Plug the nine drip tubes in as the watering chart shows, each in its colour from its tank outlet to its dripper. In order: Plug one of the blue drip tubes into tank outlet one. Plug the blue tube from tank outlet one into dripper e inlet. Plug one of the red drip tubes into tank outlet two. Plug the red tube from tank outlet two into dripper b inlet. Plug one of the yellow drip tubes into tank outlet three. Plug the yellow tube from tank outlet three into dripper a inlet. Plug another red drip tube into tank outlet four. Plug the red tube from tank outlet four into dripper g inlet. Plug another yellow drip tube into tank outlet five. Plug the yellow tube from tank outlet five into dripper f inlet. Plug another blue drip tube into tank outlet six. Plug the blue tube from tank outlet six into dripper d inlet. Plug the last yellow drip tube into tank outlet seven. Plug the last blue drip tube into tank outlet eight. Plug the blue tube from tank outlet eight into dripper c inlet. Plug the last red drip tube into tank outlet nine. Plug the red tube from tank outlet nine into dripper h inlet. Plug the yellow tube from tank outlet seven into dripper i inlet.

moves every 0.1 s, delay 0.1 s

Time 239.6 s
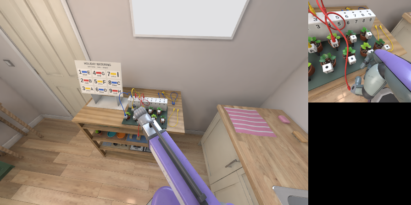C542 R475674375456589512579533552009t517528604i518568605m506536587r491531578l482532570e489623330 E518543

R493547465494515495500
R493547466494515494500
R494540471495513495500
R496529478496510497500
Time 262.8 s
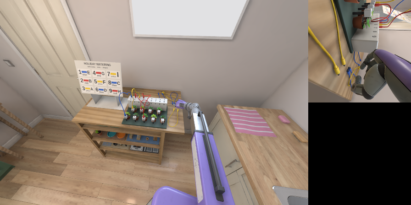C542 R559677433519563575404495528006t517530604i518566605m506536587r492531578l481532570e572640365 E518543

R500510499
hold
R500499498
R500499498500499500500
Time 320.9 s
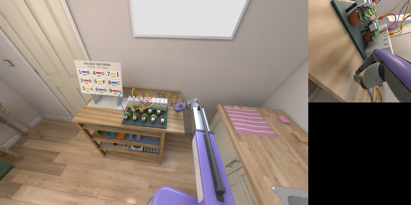C542 R555687424506590542401500514000t515540622i517554621m506536583r491531575l483531566e575638377 E518543

R502489543506502501500t500490500r500500502l500501502
R502493549507502501500m500501502l499501502
R502495547507501501500l499501502
R502495539506501501500m500500501l500500502
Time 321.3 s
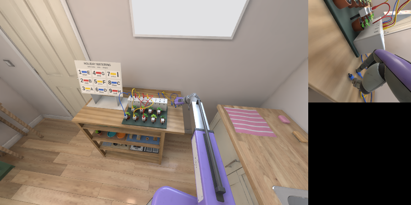C542 R556683444506587549401498516006t515530622i516565623m506537586r491531578l482532569e577635393 E518543

R502496527505501501500
R501497514503501500500
Rl500500501
hold
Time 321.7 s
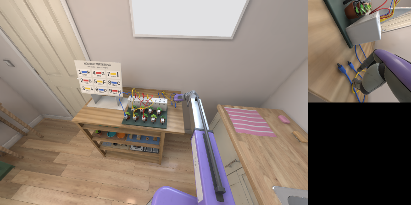C542 R556682452506585552401497517006t515529622i516565623m506536587r491531578l482532570e577636399 E518543

hold
hold
Rt500498501i500504500
Rt499488503i499515501
Rt499475503i499527499
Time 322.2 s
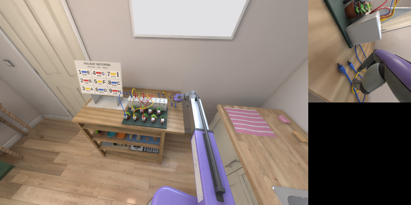C542 R556682452506585553401497517009t515528622i515568623m506536587r491531578l482532570e577636399 E518543

Rt500467500i500531496
Rt501473497i501524495
Rt501484497
hold
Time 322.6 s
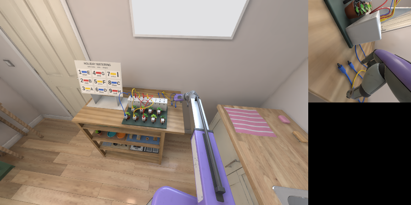C542 R556682452506585553401497517059t515494623i515601619m506536587r491531578l482532570e577636399 E518543

Ri500501500
Rt500501500i500499500
Rt500504500i500496501
Rt500507500i500494502
Rt500509500i500492503
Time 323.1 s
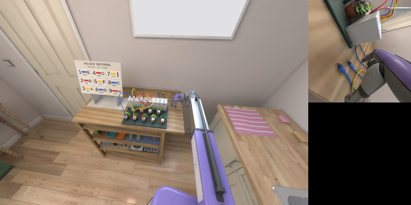C542 R556682452506585553401497517062t515492622i516602619m506536587r491531578l482532570e577636399 E518543

Rt500510499i500491502
Rt500510494i500493501
Rt499511488i499492495
Rt500509487i499491489
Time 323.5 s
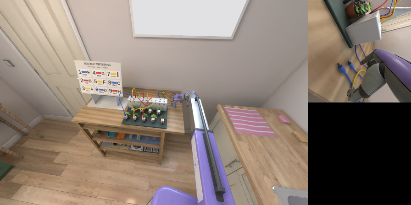C542 R556682452506585553401497517042t515506619i516591621m506536587r491531578l482532570e577636399 E518543

Rt501510490i501490485
Rt502510493i502490488
Rt502510496i502491494
Rt501510497i501490498
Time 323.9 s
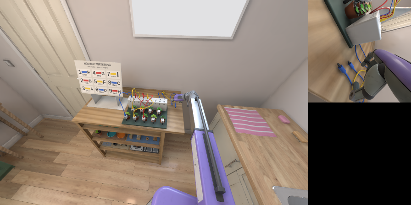C542 R556682452506585553401497517025t516518607i516579607m506536587r491531578l482532570e577636399 E518543

Rt500504499i500494500
Rt500503499i501494499
Ri501495500
Rt500502500
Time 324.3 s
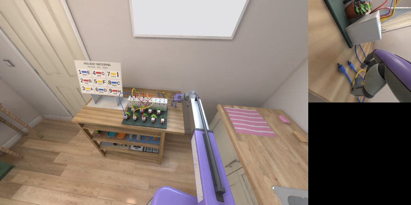C542 R556682452506585553401497517011t517526604i518569605m506536586r491531578l482532570e577636399 E518543

Rt500502500i500498500
Rt500499500i500498499
Rt501504498i501494497m500499498r500500497l501500499
Rt500501500i500500499m500500501r500500499l500501501
Ri500502501m500501501
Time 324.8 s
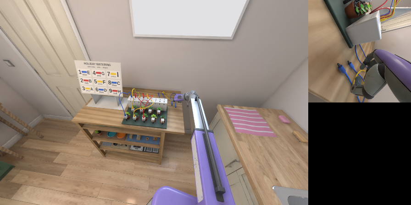C542 R556682452506585553401497517005t518529603i519563604m506535586r491531578l482532569e577636399 E518543

R501501496497499501500t500500501i499503501m500501501
R500506494492497501500
R500509493489495502500
R500510493487495502500
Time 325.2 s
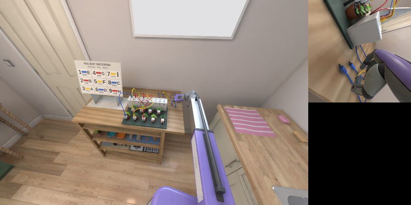C542 R556683451505587549401497515006t518530604i518566605m506536587r491531578l482533570e577636400 E518543

R500511494491497501500
R500513496495498501500
R500515498
R501516499500500500500
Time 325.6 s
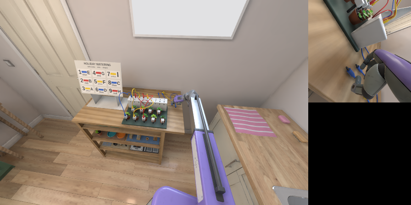C542 R556689448501593538401497511006t518530604i518566605m506536587r491531578l482533570e579639405 E518543

R501514499
R500513498
R500508499
R500503499
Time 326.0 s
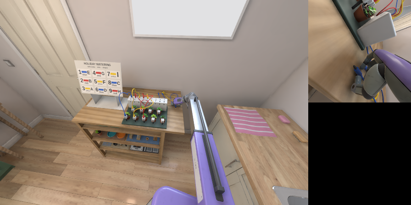C542 R556695448501593538401496511006t518530604i518566604m506536587r491531578l482533570e579645405 E518543

hold
Rt500504500i500497500
Ri500496500
hold
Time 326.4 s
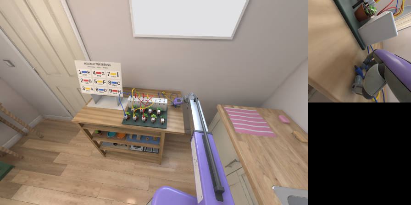C542 R555695449501593538401496511003t517532603i518565604m506536587r491531578l482533570e579645406 E518543

Rt500503500i500496500
hold
Ri500496500
Rt500502501
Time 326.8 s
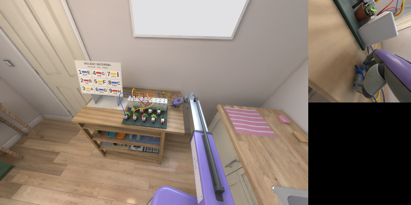C542 R555695449501593538401496511000t517535603i518562604m506536587r491531578l482533570e579645406 E518543

Ri500496500
Rt501498500i500500501
Rt501505497i501494497m500499498r500499498l501499499
Rt502512493i502488493m500498496r500499496l501499496
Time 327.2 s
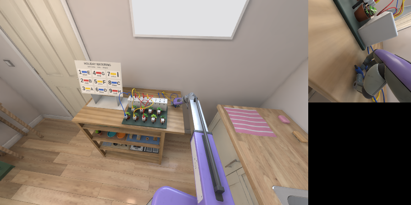C542 R555695449501593538401496511000t517536603i519561603m506536586r491531578l482532570e579645406 E518543

R502502499t502516491i503485491m500498496l502499496
R502499496m500498496r500499496l502500496
R502497491t503516491i503486492m500498496r500499496l502500496
R501494482m500499496r500499496l501499496
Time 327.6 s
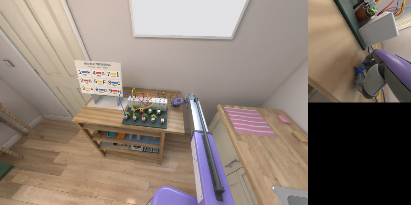C542 R556695448501593538401497511000t516538603i520559602m506534582r491530574l483531565e579645405 E518543

R500492473500499500500m501499496r500499496l501499496
R500491466t503511493i502490495m501499496r500499496l500499496
R500492462t502506496i501495498m500499496r500499496l500500496
R498495459500499500500m500499496r500499496
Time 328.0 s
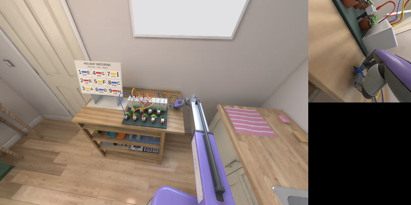C542 R556693437501593538401497510000t517538604i520559603m507532577r492529570l483530560e579643396 E518543

R497497456t501507495i500494497m500499496r500500496
R497498455499499500500m500500496r500500496l500501499
R497498454498499501500
R497499455496499501500t501509494i501492496m500501498
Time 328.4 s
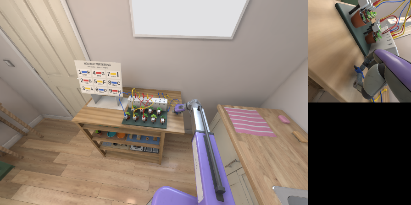C542 R554692418500593537400496509000t518537604i519559604m507532571r492528565l483531556e577641376 E518543

R497499455494498501500t501511493i502490494r500501498
R496499457494498500500t502513492i503489493r500501498
R496499459494498500500t502515490i503488492
R496500464494498500500t503516489i501486491
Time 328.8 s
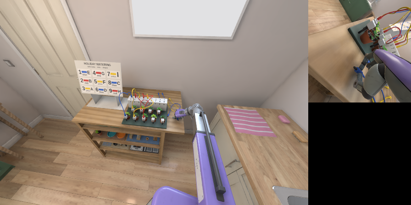C542 R552692401499595530400497507000t517538603i524558603m507532570r492529564l483531556e576640363 E518543

R497500470495497501500
R498500481i503487492
R500499491t503511492i502491495m500500499r500500498
R501499498499499500500t502507495i501495498l501500500
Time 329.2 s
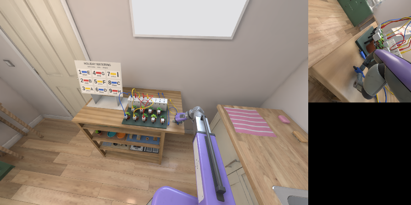C542 R551692393498596526400496505000t517537604i519558603m507532570r492529564l483531556e575640358 E518543

R501499499t501507495
hold
R500499499
hold
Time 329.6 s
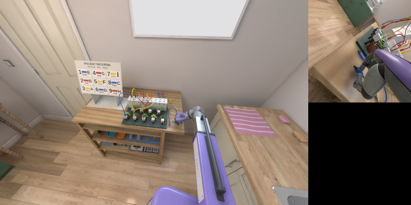C542 R551692393497597526400496504000t518537604i519559604m507532569r492529564l483531556e575640358 E518543

hold
hold
hold
hold
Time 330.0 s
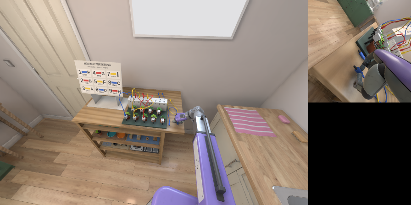C542 R551692393497597526400496504000t518537604i519559604m507532569r492529564l483531556e575640358 E518543

hold
hold
hold
hold
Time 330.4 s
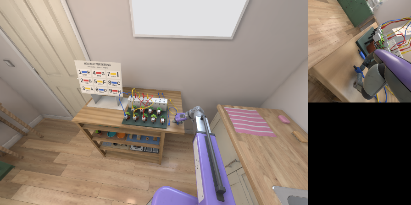C542 R551692393497597526400496504000t518537604i519559604m507532569r492529564l483531556e575640358 E518543

hold
hold
hold
hold
hold
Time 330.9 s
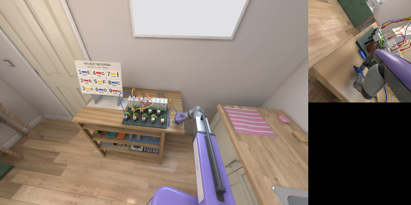C542 R551692393497597526400496504000t518537604i519559604m507532569r492529564l483531556e575640358 E518543

hold
hold
hold
hold
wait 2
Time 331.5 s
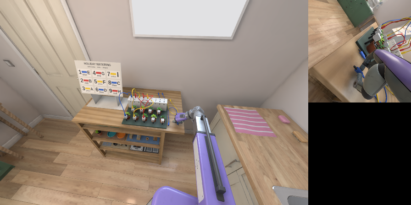C542 R551692393497597526400496504000t518537604i519559604m507532569r492529564l483531556e575640358 E518543

hold
hold
R502500493
R505501486
R507502478499500500500
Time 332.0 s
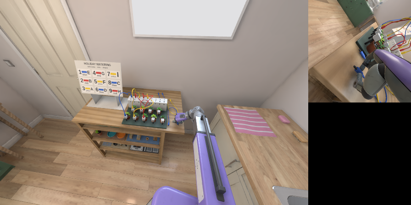C542 R552693392497597526400496504000t518537604i519559604m507532569r492529564l483531556e575640358 E518543

R507503475
R506503477499500499500
R504504480
R502503485
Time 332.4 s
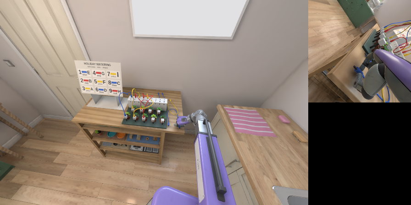C542 R554694383498597525400497504000t518537604i519559604m507532569r492529564l483531556e577641348 E518543

R500503490t501505497i501496498r500500499
R500501495t500502499i500499499r500500499
Rt500499500i500501500r499500500
Rr499500500
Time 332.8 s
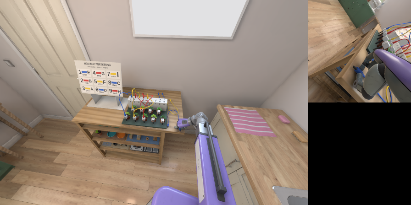C542 R554695380498597525400497504000t517537603i519560604m507532569r492529564l483531556e577642346 E518543

Rt500499500r500500499
Rt501498500i500501500r500500499
Rt500496502i499503501m500500501r500500501l500500501
Rt500493502i499506501m500501506r500500503l500499504
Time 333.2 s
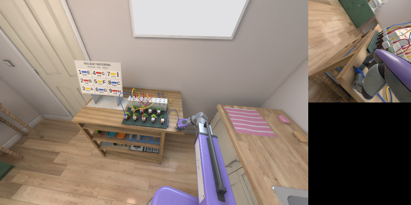C542 R554695379498597524400497504000t517535604i519561604m507532569r492529564l483531556e577642346 E518543

Rt500495501i499505501m500502509r500501506l500499507
Rt500496500i499504501m499502509l500500506
Rt500498499m499503508r499502508l499501509
Rt500499499r499501507
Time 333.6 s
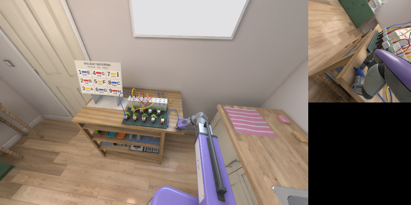C542 R554695379498597524400497504006t517529605i518566605m507534579r492529570l483531562e577642346 E518543

R500498499t500501499m500501503r499501506l500501505
R500491499t500501500m500501503r500501503
R500482499l500501502
R501473499i500499499l500501502
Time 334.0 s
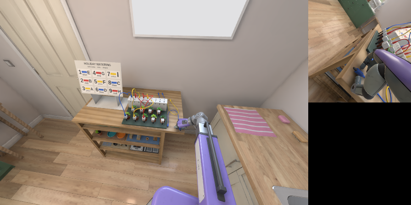C542 R554693379498597524400497504007t518529604i517568605m506536584r491531578l482532568e576639346 E518543

R501470499m500500502l500501502
R501479499
Ri500499500l500500501
Rm500500501
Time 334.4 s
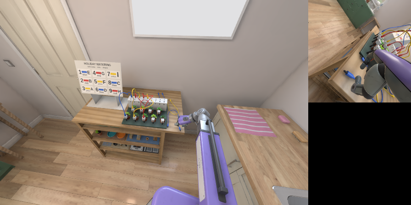C542 R554684379498597524400497504007t518529604i518567605m506536586r491531578l482533570e576633345 E518543

hold
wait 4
R500500500
hold
hold
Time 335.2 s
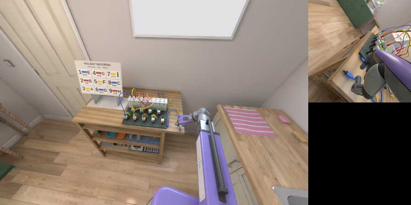C542 R554684379498597524400497504006t517530604i518566605m506536586r491531578l482532570e576633346 E518543

hold
R502489500499502499500
R505481502498505498500
R508484505496510496500
R511493507494514494500
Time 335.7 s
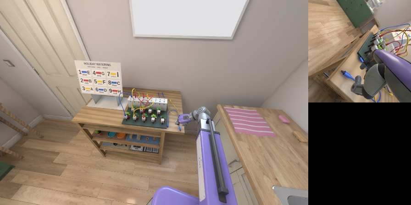C542 R555681380500597523400499507006t517530604i518566605m506536586r491531578l482532570e576630346 E518543

R513498508493517493500
R514499508493518492500
R514499507493518492500
R513500506494518492500
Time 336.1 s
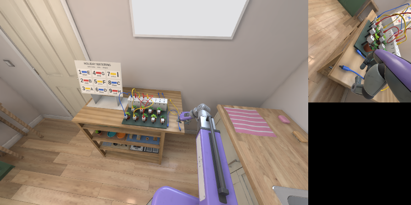C542 R560679383513598513404509528006t517530604i518566605m506536586r491531578l482532570e575626348 E518543

R513500505494518493500
R513500505494518493500
R513499504494519493500
R512500504494518492500
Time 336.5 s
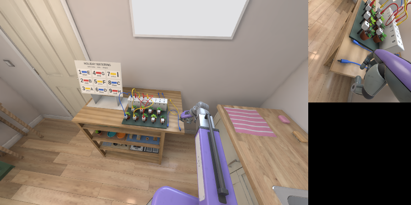C542 R566680385525597497417523551006t517530604i518566605m506536586r491531578l482532570e573624351 E518543

R512500503495518492500
R512500503495518492500
R511499502496519492500
R510499502496519492500
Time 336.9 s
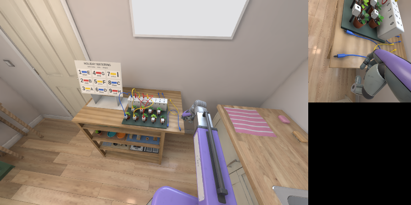C542 R571680386532593482436535568006t517530604i518566605m506536586r491531578l482532570e570623354 E518543

R510500502496519492500
R510500501496518493500
R510500501497518492500
R510500500497518492500
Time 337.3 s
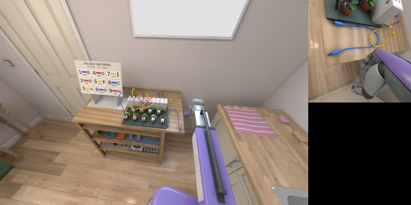C542 R574680386535589470456544578006t517530604i518566605m506536586r491531578l482532570e568622357 E518543

R509500500498518492500
R509500500498519492500
R508500500498519491500
R508500500499519491500
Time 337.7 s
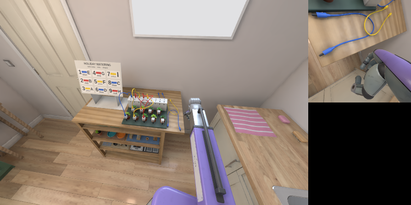C542 R578680386535583456486551585006t517530604i518566605m506536586r491531578l482532570e565623361 E518543

R507499499499518491500
R507499499499518491500
R507500499500518491500
R507500499501518491500
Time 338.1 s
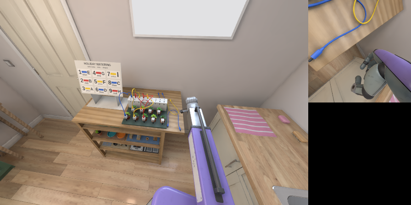C542 R581680386533579448511552585006t517530604i518566605m506536586r491531578l482532570e562624364 E518543

R506500499501518491500
R506499499501518490500
R505499498501518490500
R505499498501517490500
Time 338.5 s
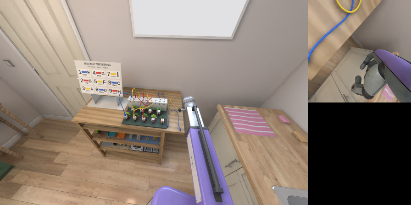C542 R583680386528576441538548579006t517530604i518566605m506536586r491531578l482532570e559626368 E518543

R505500498501517490500
R505500498502518490500
R504499498502518490500
R503499498503517489500
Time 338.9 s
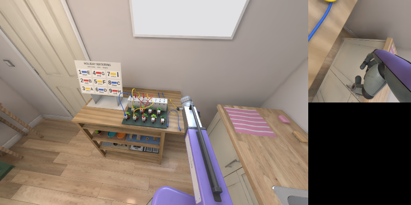C542 R585680385522573436565538566006t517530604i518566605m506536586r491531578l482532570e556629373 E518543

R503499498503517489500
R503500497503517489500
R504500497502517489500
R503499497502517489500
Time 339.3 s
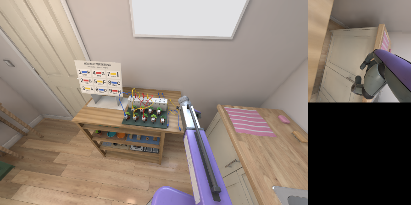C542 R585680385518573434581526552006t517530604i518566605m506536586r491531578l482532570e555632376 E518543

R502499497503517489500
R502500496503517489500
R502500496503516488500
R502500497502516489500
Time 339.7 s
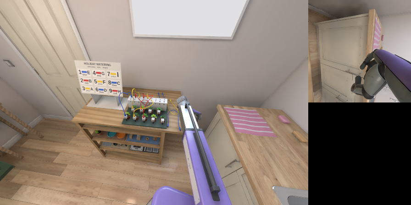C542 R586681383513573433595509529006t517530604i518566605m506536586r491531578l482532570e553637382 E518543

R501499497502514491500
R501499498501511493500
R501499498
R501500499500502498500
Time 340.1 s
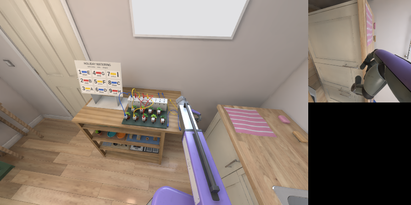C542 R586681383510573433599497512006t517530604i518566605m506536586r491531578l482532570e553639385 E518543

hold
hold
hold
B498503500
